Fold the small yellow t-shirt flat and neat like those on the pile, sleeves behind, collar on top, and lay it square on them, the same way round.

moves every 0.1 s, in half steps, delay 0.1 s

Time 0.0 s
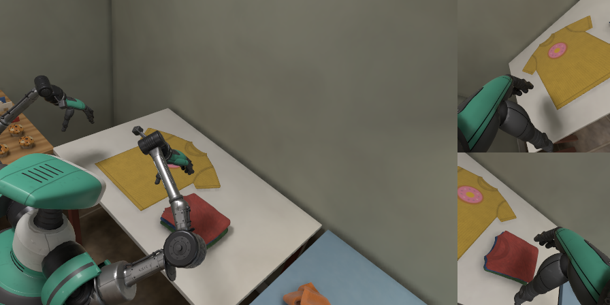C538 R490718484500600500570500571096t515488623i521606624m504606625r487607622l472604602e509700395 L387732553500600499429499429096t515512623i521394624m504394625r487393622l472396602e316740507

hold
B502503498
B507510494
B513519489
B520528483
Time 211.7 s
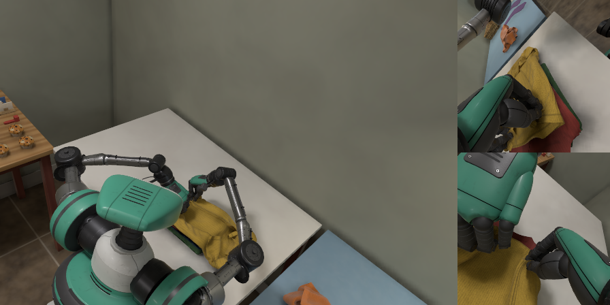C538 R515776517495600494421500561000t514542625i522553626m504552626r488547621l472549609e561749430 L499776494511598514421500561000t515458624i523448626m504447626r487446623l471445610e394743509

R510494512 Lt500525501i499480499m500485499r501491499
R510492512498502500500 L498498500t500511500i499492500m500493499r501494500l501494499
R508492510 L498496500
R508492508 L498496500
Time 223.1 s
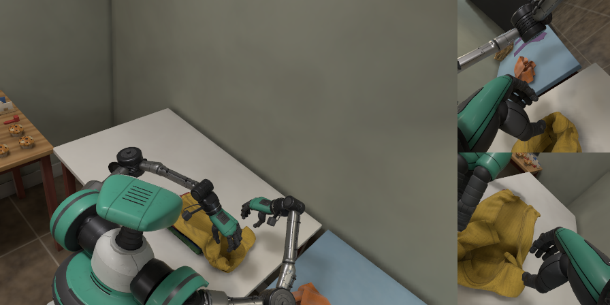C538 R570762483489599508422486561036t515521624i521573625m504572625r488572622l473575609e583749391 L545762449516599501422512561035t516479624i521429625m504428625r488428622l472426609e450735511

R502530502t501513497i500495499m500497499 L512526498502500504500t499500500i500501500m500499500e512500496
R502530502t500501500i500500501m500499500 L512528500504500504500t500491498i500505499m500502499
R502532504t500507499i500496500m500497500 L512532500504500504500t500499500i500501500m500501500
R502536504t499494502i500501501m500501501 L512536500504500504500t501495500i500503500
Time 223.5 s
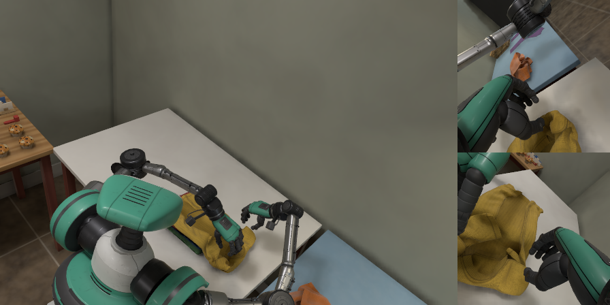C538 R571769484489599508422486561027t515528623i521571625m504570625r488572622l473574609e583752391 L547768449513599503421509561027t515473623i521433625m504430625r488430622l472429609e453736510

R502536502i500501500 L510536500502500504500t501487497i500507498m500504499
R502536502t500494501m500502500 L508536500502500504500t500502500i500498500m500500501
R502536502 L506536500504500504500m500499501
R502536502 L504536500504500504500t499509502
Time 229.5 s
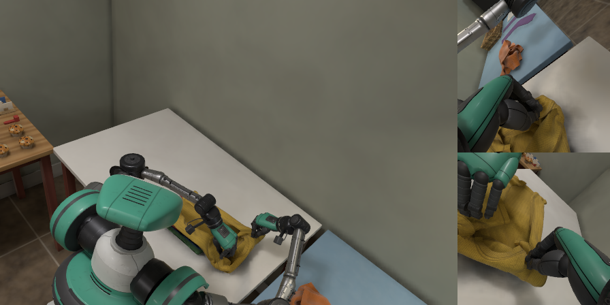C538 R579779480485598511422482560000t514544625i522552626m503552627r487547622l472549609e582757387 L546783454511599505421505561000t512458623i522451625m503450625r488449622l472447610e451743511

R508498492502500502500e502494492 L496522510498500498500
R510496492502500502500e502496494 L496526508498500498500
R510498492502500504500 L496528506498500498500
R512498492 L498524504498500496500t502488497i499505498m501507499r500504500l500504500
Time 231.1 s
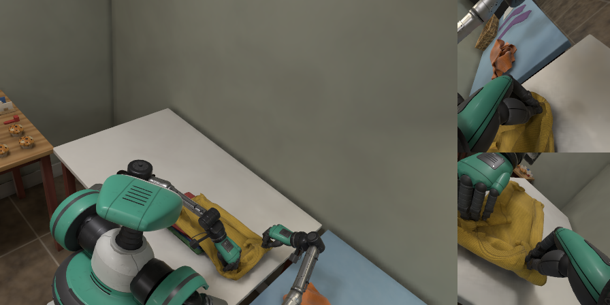C538 R590782471476595519425470558000t514544625i522552626m503552627r487547622l472549609e583758380 L552792445509599506421503561000t512450623i521455624m502449627r488453622l472451610e459746506

R510512492 L514500476504500504500
R510514492502500502500 L514502478504500504500
R508516492502500504500 L514502478502500504500
R506516492502500504500 L512502478502500504500
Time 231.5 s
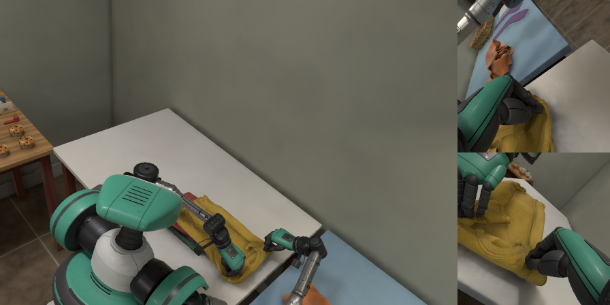C538 R592785469474594520426467558000t514544625i522552626m503552627r487547622l472549609e582759379 L555793440506599509421499561000t512450623i521455623m502449627r488453622l472451610e466745502

R506516494 L512500480502500504500e524488484
R506516494502500502500 L512502480504500502500
R506516494 L512502482502500502500
R504514496502500502500 L510502482502500504500
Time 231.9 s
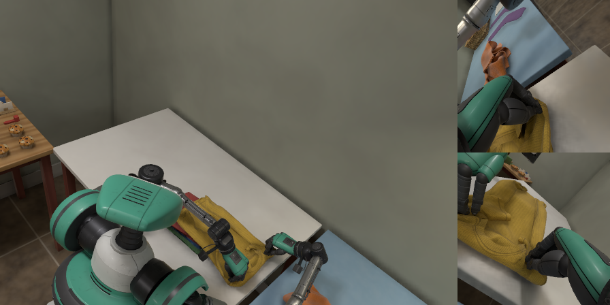C538 R594788468472593522426464558000t514543625i522552626m503552627r487547622l472549609e582761378 L557793436503599511421496561000t512450623i521455623m502449627r488453622l472451610e471743499

R504512498 L508500486
R504512496502500502500 L506502488502500502500
L504502492
hold
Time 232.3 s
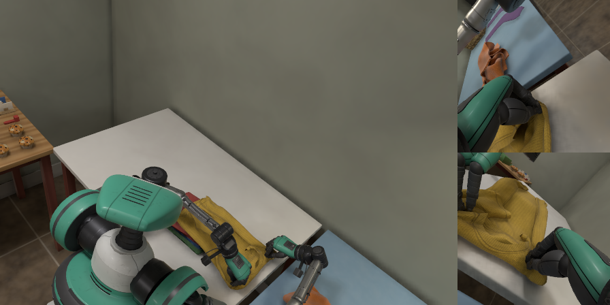C538 R595791467471593523427463557000t514543625i522552626m503552627r487547622l472549609e582762378 L559794433501599512421493561000t512450623i521455623m502449627r488453622l472451610e474743496

hold
hold
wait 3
Rt506539479i496477489m502488493r500503500l499502501 Lt508471483i498514492m503512493r499497500l499497500
Rt503513493i499499498m501505498r499512501l497513502 Lt505496497i500495501m501496498r499485502l497488502
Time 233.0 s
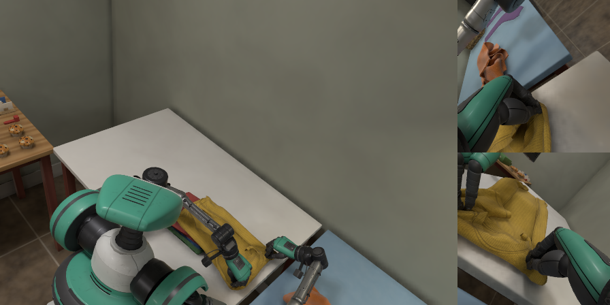C538 R595791467470593523427462557000t514543625i522552626m503552627r487548622l472549609e582762378 L559794432501599513421493561000t512450623i521455623m502449627r488453622l472451610e475743495

Rt501482500i500522501m501518500r499528501l499529501 Lt503526502i501472503m499481499r497467502l498475501
Rt501469500i500527499m501528500r499530500l502529499 Lt504533503i501469502m499477499r499470500l502470499
Rt501464500i498525498m501523499r501519499l503519498 Lt504536503i500471501m500482499r502483498l503483499
Rt500481499i498512498m500512498r501509498l502508498 Lt501520500i499486499m501487499r503492498l502490498
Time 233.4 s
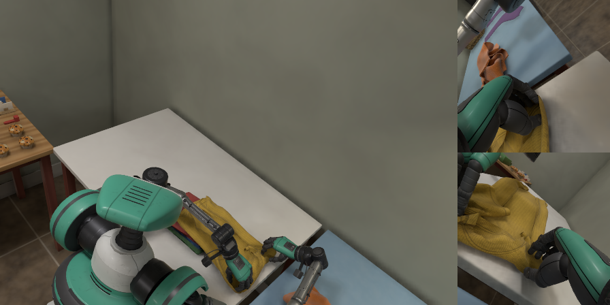C538 R595792467470593523427462557037t515523625i523575626m504575626r486577623l471579610e582762378 L559794432501599513421493561031t515474625i522428626m504427627r485422623l471422610e475743495

Rt500494499m500503499r501503499 Li499493499r501497499l501496499
Ri500500501
Rl500501500
Ri500499500 Ll500499500
L500498500
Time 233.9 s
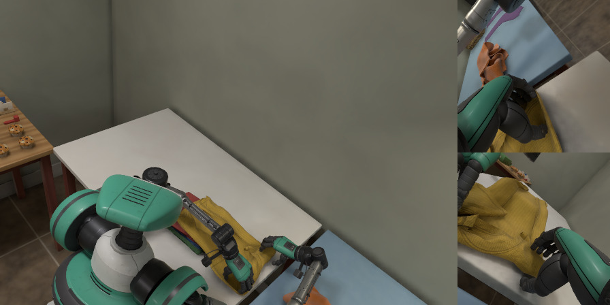C538 R595792467470593523427462557054t515512624i521581625m504582625r487582621l472584609e581762378 L559794432501599513421493561054t515488624i521418625m504418626r487418622l473416609e475743495

hold
L500498500
R500498500 L500496500
R498496500t499500500
R498496500 L500496500
R500494500 L498494500
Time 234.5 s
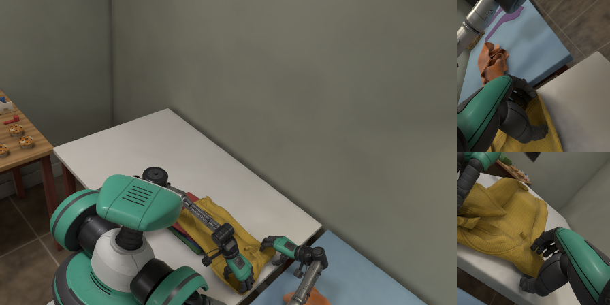C538 R595791467470593523427462557055t515512624i521581625m504582625r487582621l472584609e582762378 L559793433501599513421493561055t515488624i521418625m504418626r487418622l473416609e475742495

R500492500 L498490500
R498488500498500498500 L498486500
R496482502 L498478502498500498500
R496472502498500496500e506484500 L496470504498500496500
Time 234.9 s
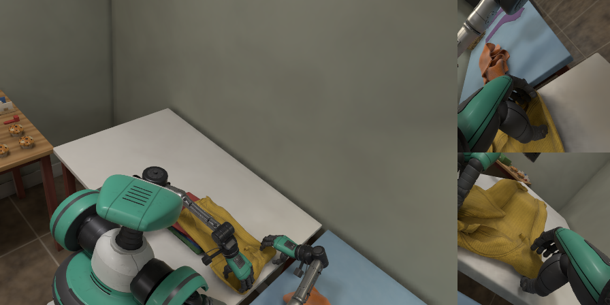C538 R595790467471593523427463557055t515512624i521581625m504582625r487582621l472584609e582761378 L559791433501599513421493561055t515488624i521418625m504418626r487418622l473416609e475742496

R494464504498500496500e506480500 L496464504
R492458504498500496500e506482502 L494460504498500498500
R490460504498500496500 L492460506498500498500
R486462506496500496500 L488460510498500498500
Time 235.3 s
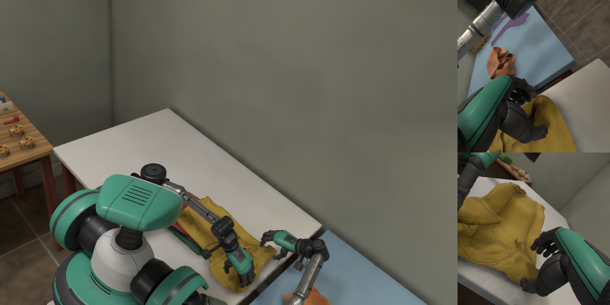C538 R593783468473594521426466558055t515512624i521581625m504582625r487582621l472584609e583758378 L558784433503599511421496561055t515488624i521418625m504418626r487418622l473416609e473739497

R480460510494500494500 L484460514498500496500
R472460516494500492500 L476460520498500496500
R462458524494500490500 L468456528496500496500
R452458530494500490500 L460456534496500496500e454486530
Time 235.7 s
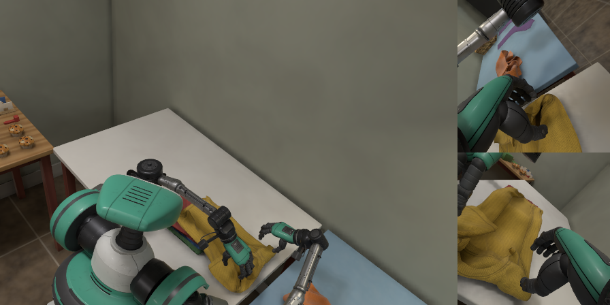C538 R590775470477596517424471559055t515512624i521581625m504582625r487582621l472584609e583755379 L555776436506599510421499561055t515488624i521418625m504418626r487418622l473416609e469737501

R444458535492500490500 L454456540496500496500e446486532
R440460537492500490500 L450458544498500496500e440492533
R436464539494500490500 L446462546498500496500e434498531
R436472539494500492500 L446470544498500498500e434502527
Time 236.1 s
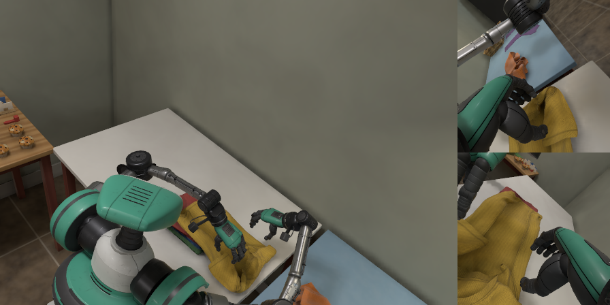C538 R579766477485598512423481560055t515512624i521581625m504582625r487582621l472584609e584752385 L546766445509599507421503561055t515488624i521418625m504418626r487418622l473416609e457735508

R438478539494500492500 L448478542496500498500e434506523
R440486537494500492500 L452488540e436510521
R444492533496500492500 L454494538498500498500e442508515
R448498530498500494500 L458498536
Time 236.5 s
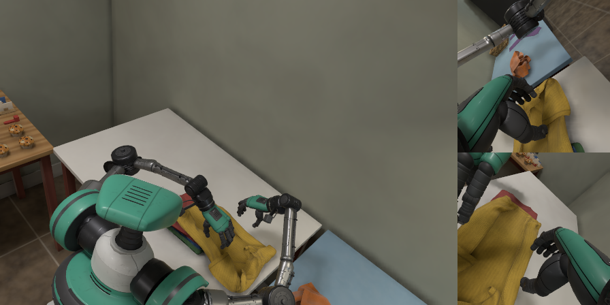C538 R566761485491599507422489561055t515512624i521581625m504582625r487582621l472584609e582749394 L535761454512599504421507561055t515488624i521418625m504418626r487418622l473416609e443736513

R448498530498500496500 L460498534
R450498530498500496500e488490534 L460500532
R452500530498500496500e488488532 L460502532
R452500528498500496500 L462502530
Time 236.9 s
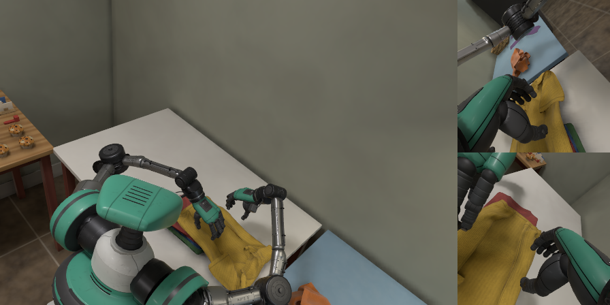C538 R555761492495600504421493561055t515512624i521581625m504582625r487582621l472584609e580748402 L527761462512599504421507561055t515488624i521418625m504418626r487418622l473416609e432738515

R452502528498500498500 L464502530
R454502526498500498500 L466500528
R458502524498500498500 L468502526
R460500524498500496500 L468502524
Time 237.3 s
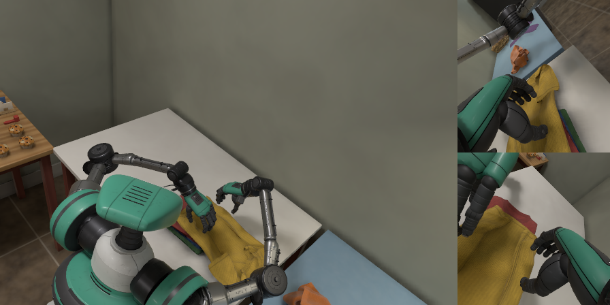C538 R545762498497600502421496561055t515512624i521581625m504582625r487582621l472584609e577746409 L519761469512599504421508561055t515488624i521418625m504418626r487418622l473416609e422739516

R462502522 L470502522
R464502520498500498500 L474502522
R468502518498500498500 L476504520
R478500514500500498500 L482502512
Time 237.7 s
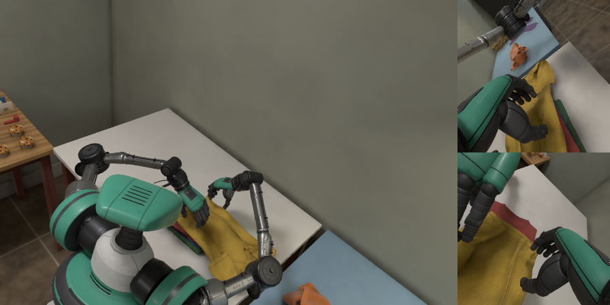C538 R537762503499600500421499561055t515512624i521581625m504582625r487582621l472584609e574745415 L513762474512599504421508561055t515488624i521418625m504418626r487418622l473416609e414741515

R490500506
hold
L500500500
hold
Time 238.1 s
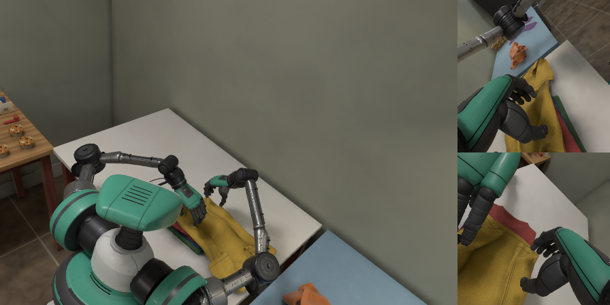C538 R534762505500600500421500561055t515512624i521581625m504582625r487582621l472584609e572745418 L511762476512599504421508561055t515488624i521418625m504418626r487418622l473416609e411741514

R496502502 L498500504502500502500
R492506504 L496502510
R490510508 L494506514
R488514510 L492510518500500502500
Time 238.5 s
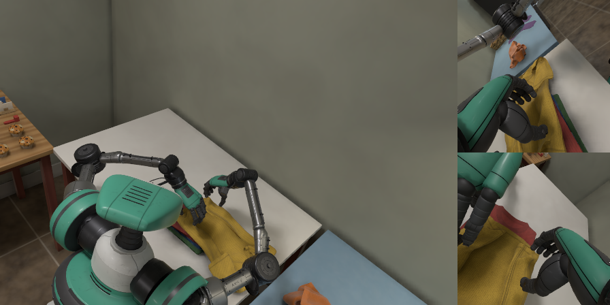C538 R534763506500600500421500561055t515512624i521581625m504582625r487582621l472584609e572745418 L510763477511599505421506561055t515488624i521418625m504418626r487418622l473416609e411741514

R484516512e494500508 L492514520502500504500
R484518512 L492516520502500504500
R486520510 L494518520502500504500e490498498
R488522508 L494520518502500504500
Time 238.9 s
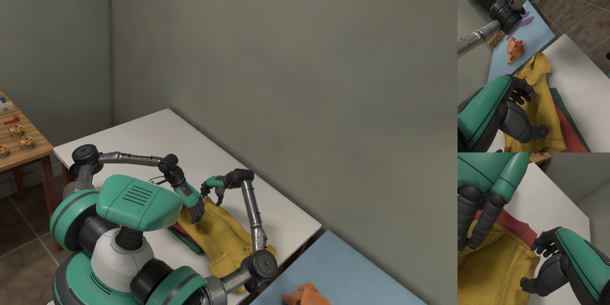C538 R531766509500600500421500561055t515512624i521581625m504582625r487582621l472584609e570746420 L509766481509599505421504561055t515488624i521418625m504418626r487418622l473416609e408742514

R490524508 L494522516502500504500
R490524508 L494526514502500504500
R492524506 L496526512
R494524504 L498526508500500502500
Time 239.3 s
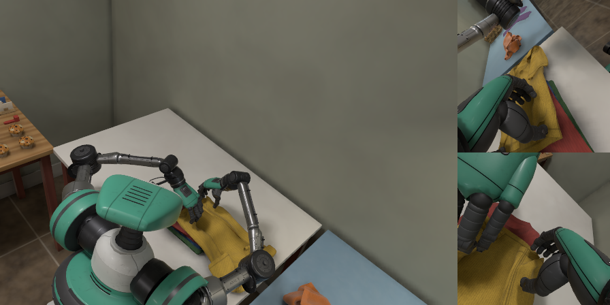C538 R529772510500600500421500561055t515512624i521581625m504582625r487582621l472584609e569748421 L508771485506600507421501561055t515488624i521418625m504418626r487418622l473416609e407743513

R496524502 L498526506
R498524500 L498526504
R498520500 L500526504
R500518500 L500524502
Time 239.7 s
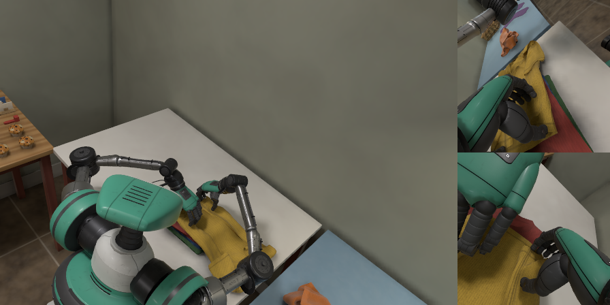C538 R528777511500600500421500561055t515512624i521581625m504582625r487582621l472584609e569751421 L507776486505600506421500561055t515488624i521418625m504418626r487418622l473416609e406745513

R500512500 L500516502
Rt501501500
R500508500 L500504500i500501501
hold
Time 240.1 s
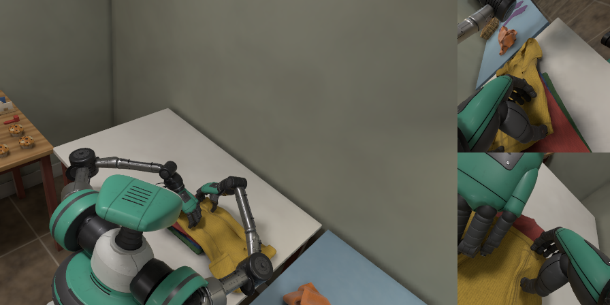C538 R528779511500600500421500561055t514512624i521581625m504582625r487582621l472584609e569752421 L507780487506600507421501561055t515488624i521418625m504418626r487418622l473416609e405746513

Rt501501501 Lt500499500
Lm500501500
R500506500t501506500i500495500m500495500r500495500l500495500 Lt500495500i500505500m500505500r500505500l500505500
Rt501505500
Ri500495500m500495500r500495500l500495500 Lt500495500m500505500r500505500l500504500
R500504500t501505500i500495500m500495500r500495500l500495500 Lt500496500i500506500m500505500r500505500l500505500
Rr500495500l500495500 Lt500496500m500505500r500505500
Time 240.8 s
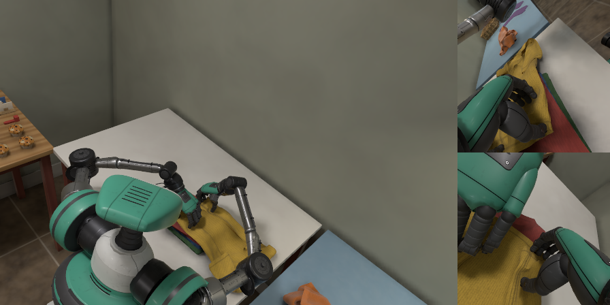C538 R528779511500600500421500561050t514512624i521577625m504577625r488577622l472579609e568752421 L507780487506600506421501561049t515485624i521420626m504423626r487423622l473421609e405746513

Rt501505500i500496500m500496500r500495500l500495500 Lt500496500m500506500r500505500l500504500
Rt501506500i500495500m500496500r500495500l500495500 L498504502502500502500t500495500i500507499m500506500r500505500l500505500
Rm500496500r500495500l500495500 Lt500495500m500506500r500505500
Rt501506500i500495500m500496500r500495500l500495500 Lt500495500i500507500m500506500r500505500l500505500
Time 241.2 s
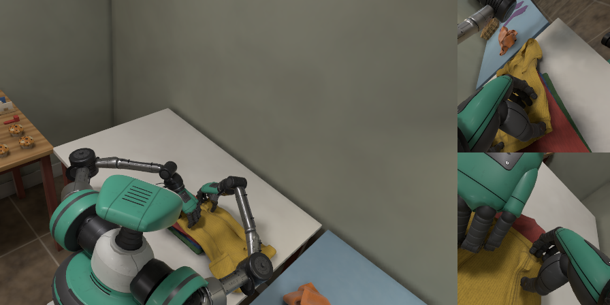C538 R528779511500600500421500561044t514513625i521572625m504572625r488571622l472572609e568752421 L507780487506600507421501561041t515482624i521422626m504430626r487429622l473426609e405746513

Rt501507500i500495500m500496500r500495500l500495500 Lt500495500m500506500r500505500l500505500
Ri500495500m500496500r500495500l500495500 Lt500495500i501506500m500506500r500505500l500505500
Rt501503500i500495500m500496500r500495500l501494500 Lt501494500i501508499m500507499r500505500l500505500
Ri500495500m500496500r500495500l501494500 Lt501494500i500508499m500507499r500505500l500505500
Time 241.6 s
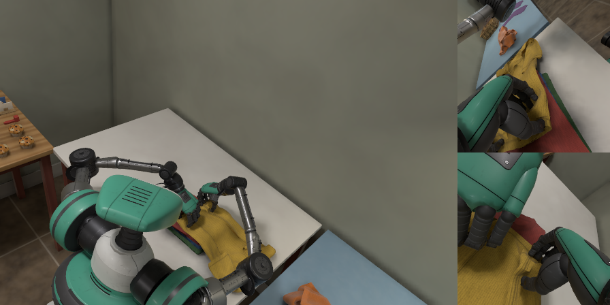C538 R528779511500600500421500561037t514514625i521566625m504567625r488564622l472566609e569752421 L507779487506600507421500561031t514477625i521426626m504436626r487436622l473433609e405746513

Ri500495500m500496500r500495500l500495500 Lt500494499i500507499m500507499r500505500l500505500
Ri500494500m500496501r500495500l500495500 Lt500494500i500507500m500506500r500505500l500505500
Ri500494500m500496501r500494500l500495500 Lt500494500m500505500r500505500l500505500
Ri500494500m500495500r500494500l500495500 Lt500495500i500502500m500506500r500505500l500505500
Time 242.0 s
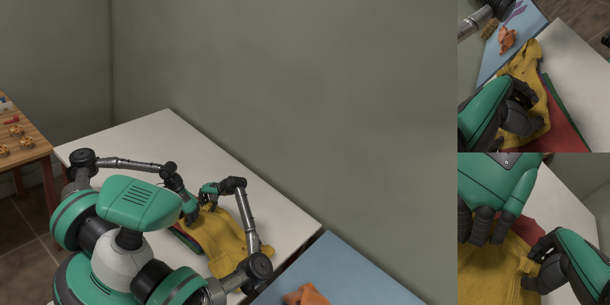C538 R528779511500600500421500561033t514513625i521560626m504562625r487558622l472559609e568752421 L507779487506600507421500561019t515471624i521431626m504443626r487442622l473439609e405746513

Ri500493500m500494500r500494500l500494500 Lt500494499i500501499m500506499r500506500l500505500
Ri500493499m500494499r500494500l500494500 Lt500493500m500507499r500506500l500505500
Ri500492498m500494499r500494499 Lm500507499r500506500l500505500
Ri500493498m500494499 Lt500494500m500502499l500505500
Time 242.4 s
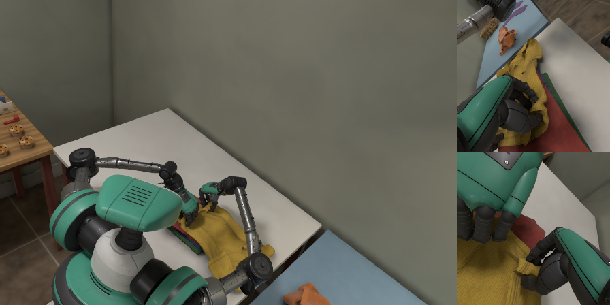C538 R528779511500600500421500561026t514513625i521553626m504555626r487551622l472552610e568752421 L507779487506600507421500561012t515466625i521431626m504448626r487449622l473446609e405746513

Rm500495500 Lt500491499
Rm500496500l500499500 Lt501494498m500504498r500496500l500499500
Rt501518498i500498499m500499499 Lt502480493i500510498m501509497l500496500
Rt503535493i499490496m501495497 Lt504466484i499518495m501514494
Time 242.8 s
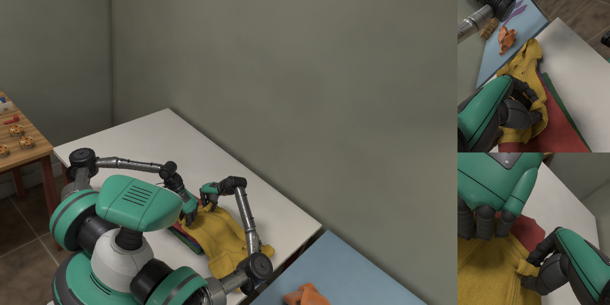C538 R528779511500600500421500561020t514513625i521547625m504549625r487547621l472549609e568752421 L507779487506600507421500561009t515464626i521431626m503447627r487452622l473450609e405746513

Rt505547484i498482491m501491495 Lt506458475i499522492m502516491
Rt506543481i497480489m501489495 L500504502t505461476m503517491
Rm500488495 Lt505463477r500501500l500501500
Rt506542480m501488494
